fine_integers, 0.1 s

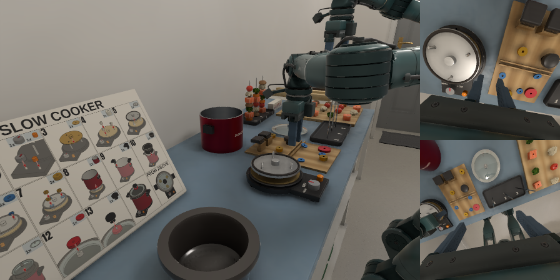R 416 27 287, 0 0 -100, 0 -100 0, 110. L 407 279 93, -1 1 -100, 15 -99 -1, 29. Base. Camera 73 949 399, 66 -64 -38, -71 -70 -4
41560,2705,28695,-31415,-7,0,11000,40713,27858,9279,-31194,-2299,158,2888,0,0,0

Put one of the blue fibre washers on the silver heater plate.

41560,2702,28627,-31414,-2,4,11000,40595,24379,6521,-31234,-2292,162,2888,-20,9,1
